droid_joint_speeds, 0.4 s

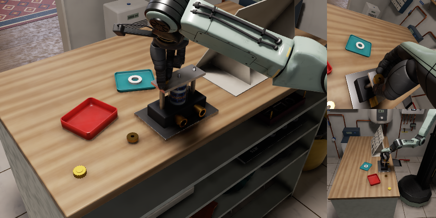R joints -21 20 88 -37 -100 74, 631 82 148, 1 1 -100, 46 -89 -1, 27, tips 19 33 149, 30 79 150, 8 79 150, -14 48 80. Torso joints 835. Camera 208 685 628, 45 -64 -62, -81 -58 2

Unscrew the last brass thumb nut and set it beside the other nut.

[-0.02, 0.24, -0.38, -0.02, -0.37, 0.75, 0.83, 0.001, 0.001, -0.002, 0.000, -0.003, -0.002, 0.000, -0.004, -0.002, 0.000, 0.000, 0.000, 0.000]
